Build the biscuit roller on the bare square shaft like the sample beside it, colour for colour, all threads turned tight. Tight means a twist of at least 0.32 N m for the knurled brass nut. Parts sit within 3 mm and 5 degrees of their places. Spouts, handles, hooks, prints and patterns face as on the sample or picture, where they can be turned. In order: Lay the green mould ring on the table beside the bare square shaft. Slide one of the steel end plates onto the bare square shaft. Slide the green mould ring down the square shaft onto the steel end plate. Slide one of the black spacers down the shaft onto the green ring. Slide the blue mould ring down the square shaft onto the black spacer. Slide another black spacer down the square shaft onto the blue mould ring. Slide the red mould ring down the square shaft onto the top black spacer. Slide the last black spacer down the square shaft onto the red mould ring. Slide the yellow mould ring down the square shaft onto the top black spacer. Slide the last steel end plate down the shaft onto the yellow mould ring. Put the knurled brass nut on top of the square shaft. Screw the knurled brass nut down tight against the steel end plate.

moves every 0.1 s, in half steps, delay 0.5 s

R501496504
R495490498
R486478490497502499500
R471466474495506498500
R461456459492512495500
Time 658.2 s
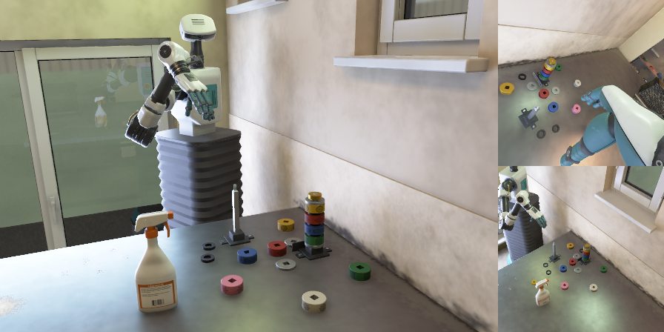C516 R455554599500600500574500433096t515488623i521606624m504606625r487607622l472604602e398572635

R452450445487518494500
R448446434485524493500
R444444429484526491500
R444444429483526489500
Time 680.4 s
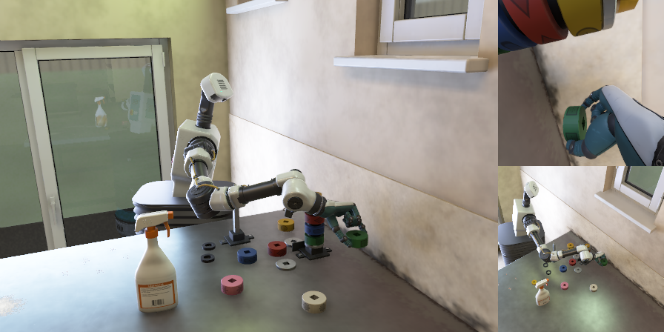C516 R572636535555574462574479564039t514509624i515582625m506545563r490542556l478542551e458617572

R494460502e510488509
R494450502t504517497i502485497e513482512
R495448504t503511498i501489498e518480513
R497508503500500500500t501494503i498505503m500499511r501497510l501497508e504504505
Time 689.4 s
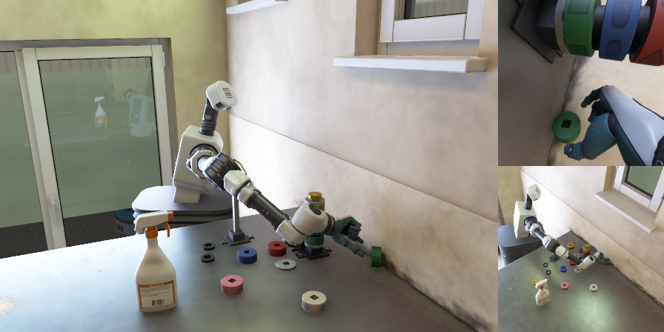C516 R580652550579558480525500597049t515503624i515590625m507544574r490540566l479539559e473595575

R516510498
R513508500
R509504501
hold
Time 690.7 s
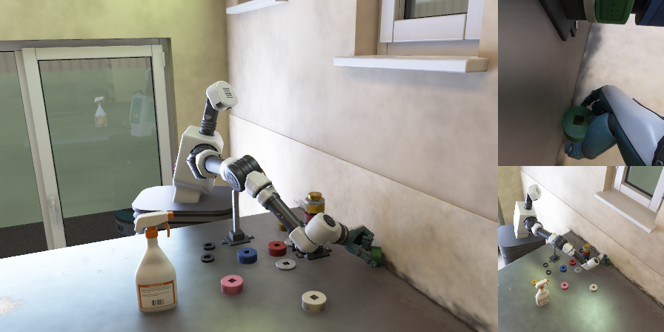C516 R589659548578558479526500597046t515505624i515588625m507544574r490540566l479539559e490599581

Rt501520498i501479497m500500497r500500497l501500497
Rt501522498i501479497m500500497r500500497
Rm500500497r500500497l501501497
Rm500500497r500500497
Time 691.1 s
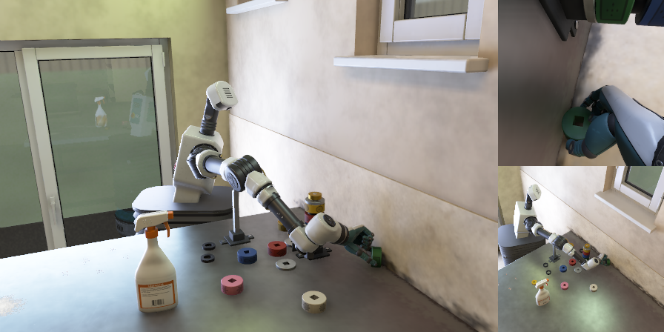C516 R589659548578558479526500597039t515509624i515584625m507544574r490540566l479539559e490599581

Rt502522497m500500497r500500497l500500498
Rm500500497r500501497l500500498
hold
Rm500500497r500501498l500501498
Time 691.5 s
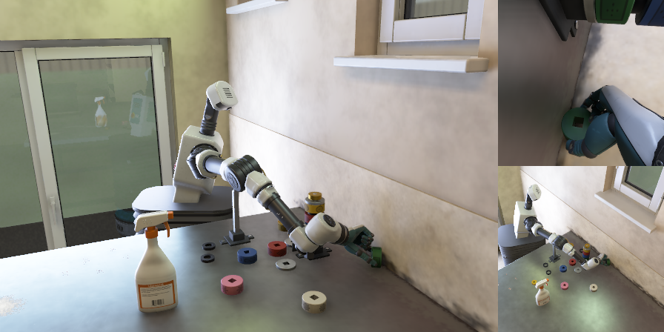C516 R589659548578559479526500597038t515509625i515581625m507544570r490540562l479539556e490599581

R494488500
R488476496
R477456496500498504500t500521498m500501499r499501499l500501499
R467434502502496512500
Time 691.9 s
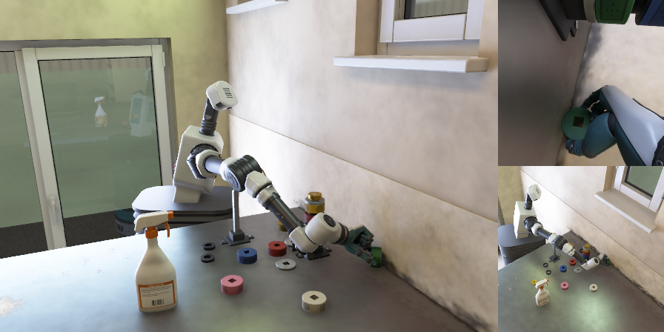C516 R589659548578559479526500597038t515510625i514581625m507544566r490540559l479540553e490599581

R459418517504492522500
R457412533503490531500t500522497r500502499
R459412551502488535500
R464414565501490538500
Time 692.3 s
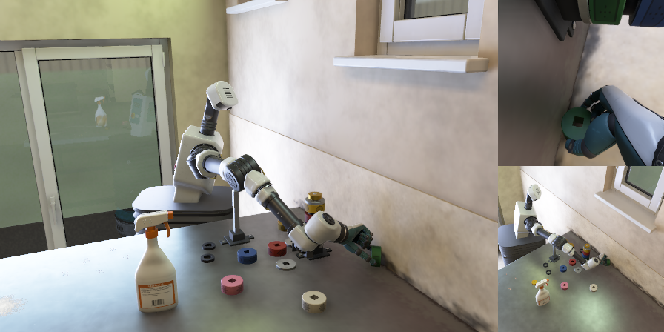C516 R588657547578559479526500597038t516510625i514581625m507544564r490541557l478541552e489598581

R467420578499490539500
R468428587499488537500
R465438596500488534500
R464446599499488532500
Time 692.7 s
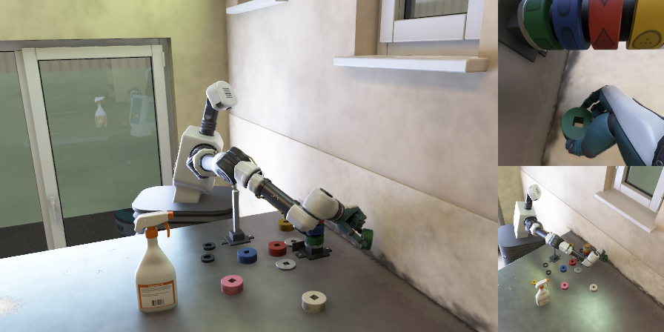C516 R580642551569571484520502598038t515510625i514581625m507545563r490543556l478542551e482591579

R460454600499488532500
R455462602499490532500
R450478600499492532500
R442494596502494533500
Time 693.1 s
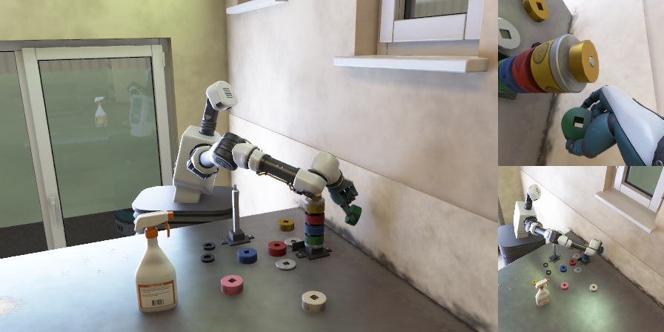C516 R574628566550586489512506599038t515510625i514581625m507545563r490543556l478542551e480580581

R434510586502496533500t500521497
R427524578502498533500
R420530572504500533500
R419536569504500533500
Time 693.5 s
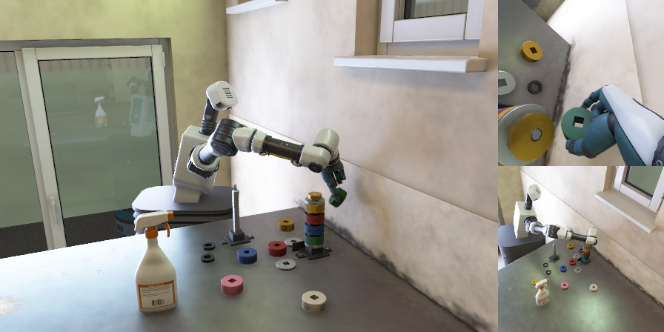C516 R565621586530595490503509600038t515510625i514581625m507545563r490543556l478542551e478570586

R419538564504500533500
R419540562504500533500
R418540560503500531500
R415542559503500531500
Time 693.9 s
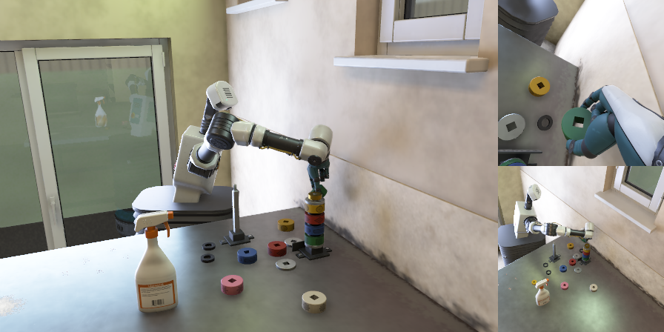C516 R551624603507599491499509600038t514510624i514581625m507545563r490543556l478542551e474565588

R417542559505500530500
R417542559505500530500
R417542559503500531500
R417544557502500529500
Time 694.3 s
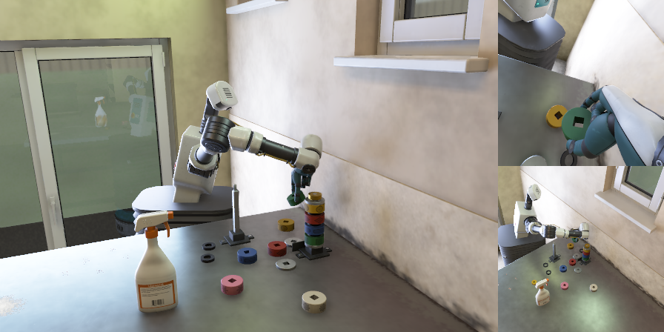C516 R534633616485599494497506600038t514510624i514581625m507545563r490543556l478542551e470567585

R416546555504500528500
R421546551503500526500
R429546545502500523500
R447544535502502516500
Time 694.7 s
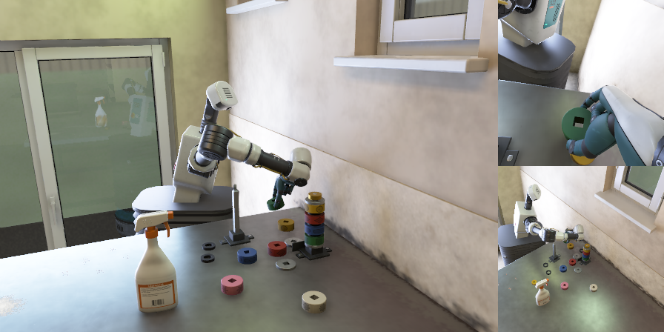C516 R516642627464593496496503600038t514510624i514581625m507545563r490543556l478542551e468573581

R465540521502502510500
R485532510
R497522503
R501514502
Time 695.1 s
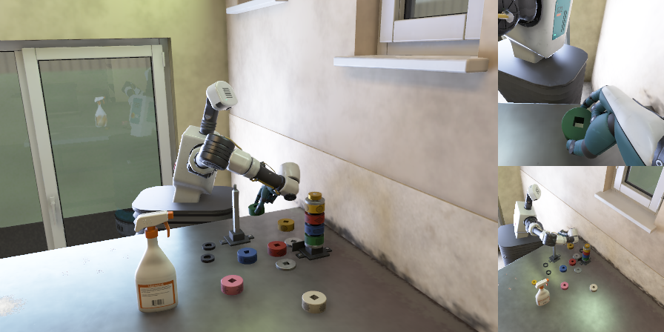C516 R499652638446584497495500600038t514510624i514581625m507545563r490543556l478542551e469580578

R500508500
hold
hold
hold
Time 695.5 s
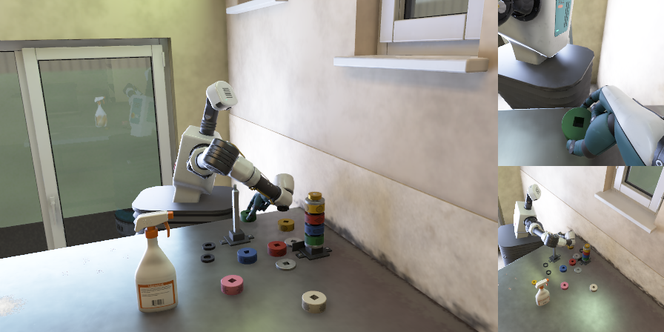C516 R493659642441581498496499600038t514510624i514581625m507545563r490543556l478542551e472584577

Rt499519498i502481497
Rt499511501i502491501m500500501
Rt499499502i501504502m500499505r500499502l500500501
Rt500485500i501519499m500498508r500497506l500500503
Rt500480498i500522497m500500507r500496506l501498506
R499498503t501482498m500500506r500499507l501498506
Rt500490498r500500504
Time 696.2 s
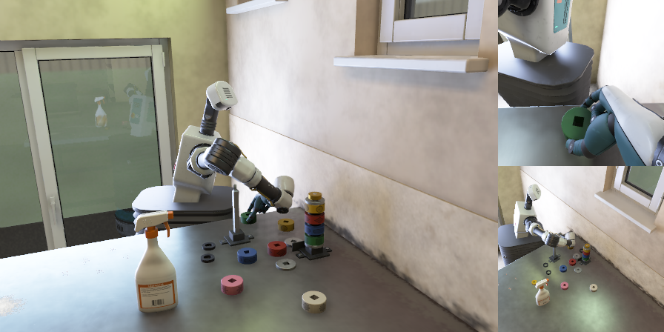C516 R493662642441581498496499600038t515510624i514582625m507545563r490543556l478542551e474584578

Rr500501503l500499503
Rl500500502
R505490502r500500501
R518478502
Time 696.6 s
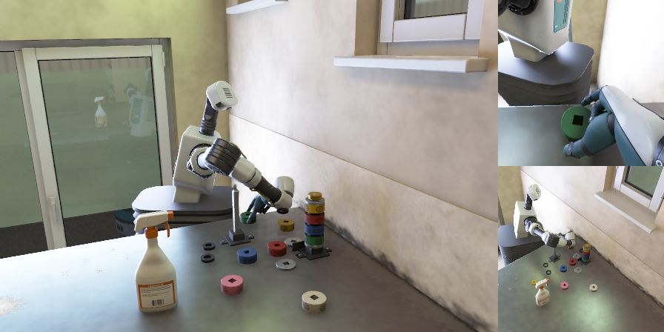C516 R493662642441581498496499600059t515498625i516599625m507543570r490540561l478541554e473584578

R533464503500498494500
R543454505499496481500
R543450505498494471500
R540452504498492465500
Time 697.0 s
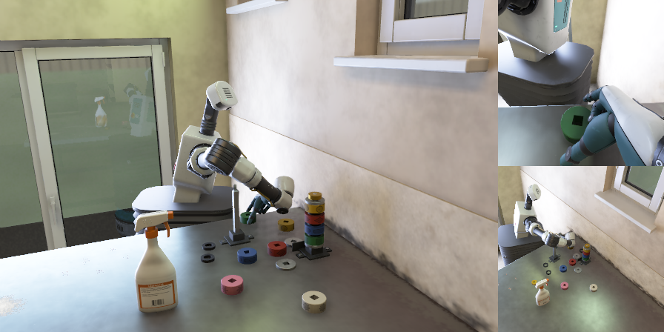C516 R493662642441581498496499600072t515488623i515606624m507544574r490540566l478539559e474584578

R534460505499490462500
R530464506499490462500
R527466505499490462500
R527468505499490462500
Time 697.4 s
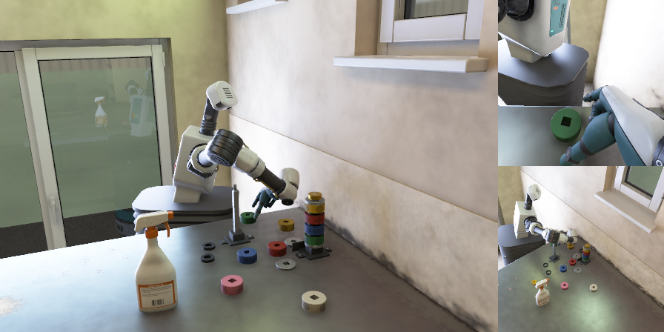C516 R501655642448585497494500600072t515488623i515606624m507544574r490540566l478539560e475577581

R527470505501490461500
R526470505501488461500
R525470504499488462500
R525470504499488462500
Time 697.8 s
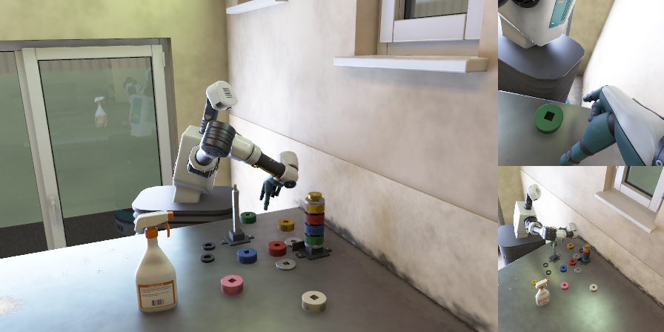C516 R509648643472596493488503599072t515488623i515606624m507544574r490540566l478539560e470570583

R526470505499488462500
R526470505499486462500
R526470505499486462500
R526470505499486464500
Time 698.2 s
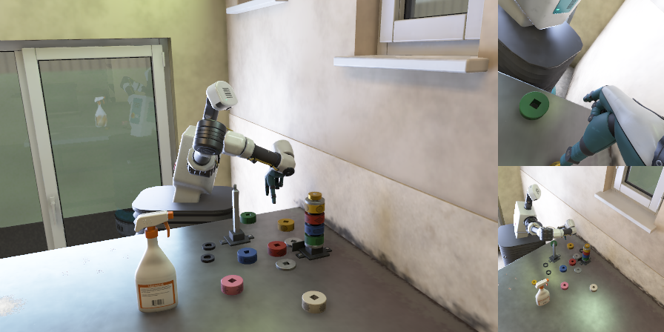C516 R516642643500600492482508598072t515488623i515606624m507544574r490540566l478539560e464569582

R526470505498486465500
R527470505497486463500
R529470504498486465500
R529472504497486469500
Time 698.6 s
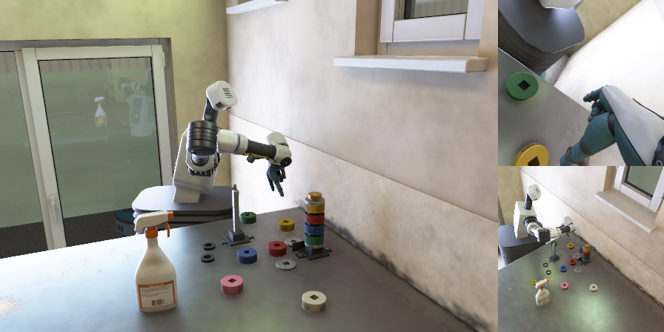C516 R522637643527596492476514596072t515488623i515606624m507544574r490540566l478539560e458569581

R527472505498490477500
R526474505500494487500
R518480504
hold
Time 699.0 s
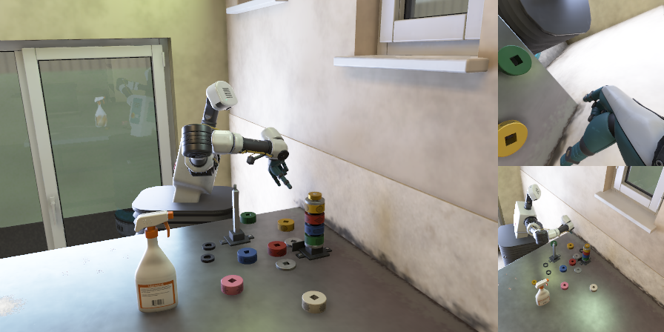C516 R529631644551586495471523593072t515488623i515606624m507544574r490540566l478539560e454571579

hold
R499496503
hold
hold
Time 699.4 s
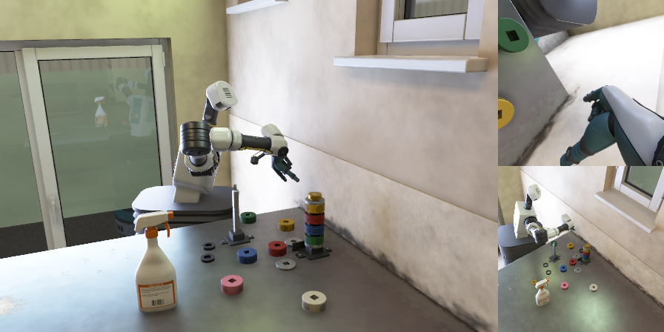C516 R535625645562578497469528591072t515488623i515606624m507544574r490540566l478539560e453569580

hold
hold
hold
R498498501
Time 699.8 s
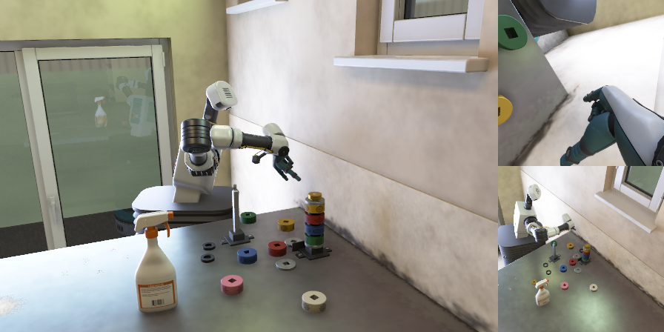C516 R536625645562578498469527591072t515488623i515606624m507544574r490540566l478539560e453567581

hold
hold
R499496503
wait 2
B498504493
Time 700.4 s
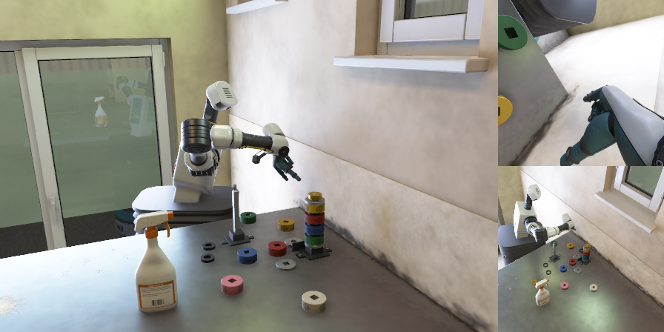C516 R536625645562578498469527591072t515488623i515606624m507544574r490540566l478539560e453567581

B495511481
B491520467
B488528455
B485535444
B483540434
B482544428
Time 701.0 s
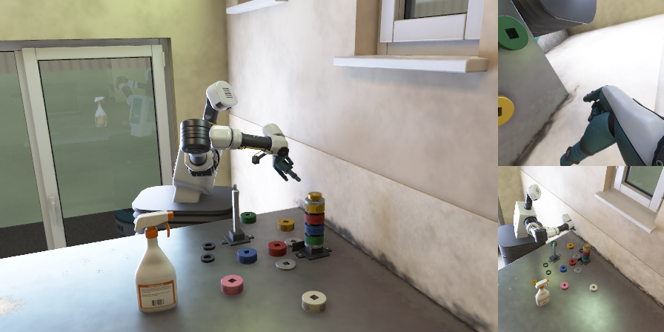C516 R535625644562578497470527592072t515488623i515606624m507544574r490540566l478539560e452567581

B482546424
B482547423
B482546424
B482544428
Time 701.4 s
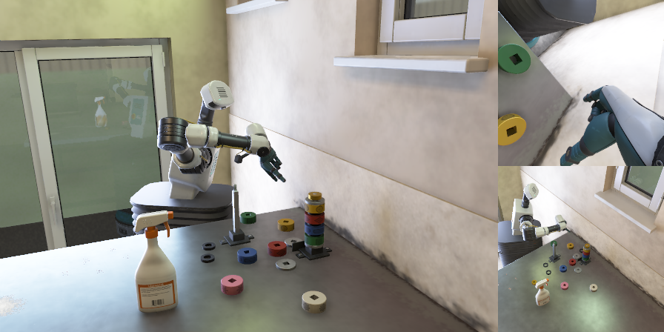C516 R521625642561578488483527595072t515488623i515606624m507544574r490540566l478539560e433567591

B484539435
B486534443
B488527455
B491519468
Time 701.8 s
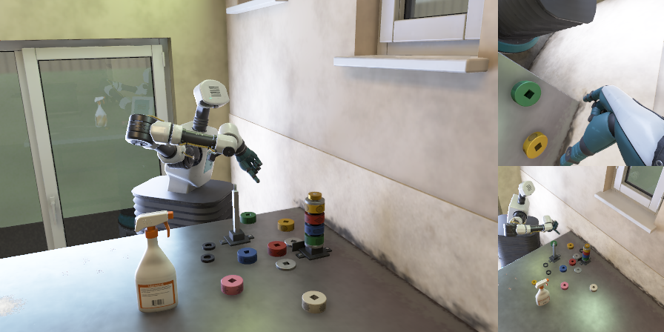C516 R500625643557578475505527596072t515488623i515606624m507544574r490540566l478539560e403567611

B495511481
hold
hold
hold
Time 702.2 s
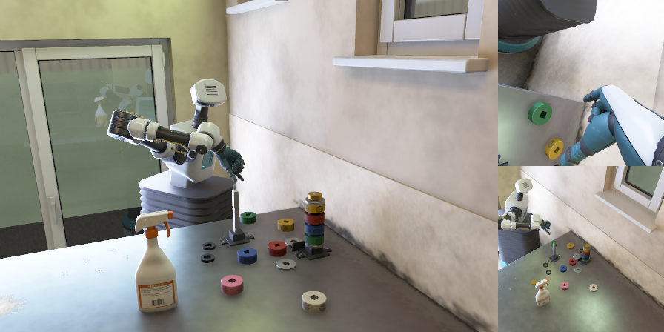C516 R482625647551578465522527593072t515488623i515606624m507544574r490540566l478539560e381568635

hold
hold
R500496504
R500498496496500500500
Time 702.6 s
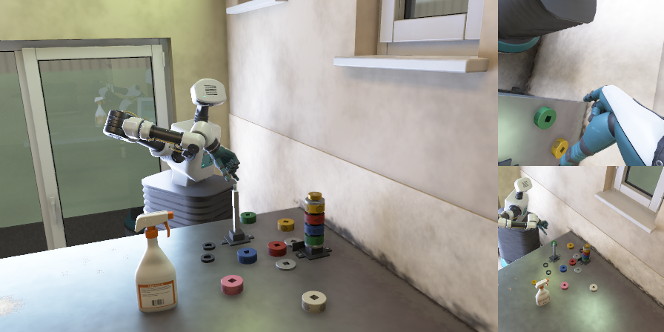C516 R478625649550578462527527592072t515488623i515606624m507544574r490540566l478539560e374568644

R503502480489498500500
R503506463483498500500
R505508445475496501500
R503510428465494504500
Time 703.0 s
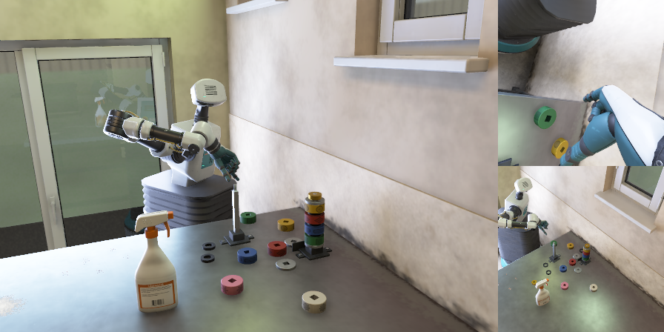C516 R478625649549578462527527592072t515488623i515606624m507544574r490540566l478539560e374567644

R503510409455492506500
R501508393448490509500
R498504379442486511500
R491498367436484517500
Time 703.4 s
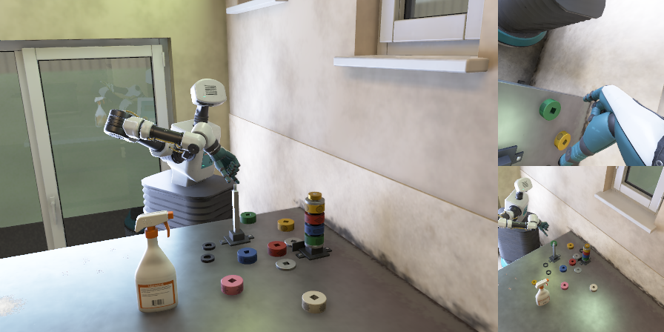C516 R479626643550575456526535590072t515488623i515606624m507544574r490540566l478539560e375567644

R488490357432480523500
R483480351428478529500
R480468348423476535500
R477456351424474541500
